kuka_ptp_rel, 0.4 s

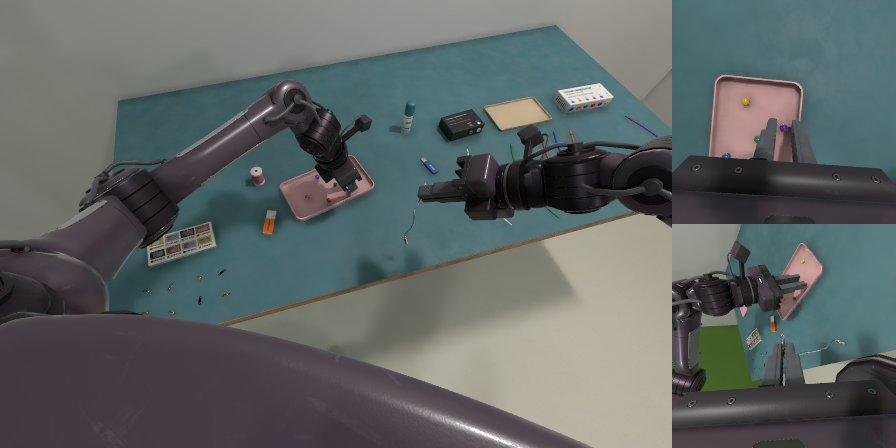R joints 62 52 -69 109 -49 8 -45, 485 -21 1018, 13 76 -63, 16 -64 -75, 3. L joints 45 29 -46 71 -67 -33 -121, 600 143 843, 26 -24 -93, -68 -73 0, 17. Torso joints 780. Camera 121 21 1475, 49 16 -86, 31 -95 0

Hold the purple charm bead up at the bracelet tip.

R: GRIP(0.0)
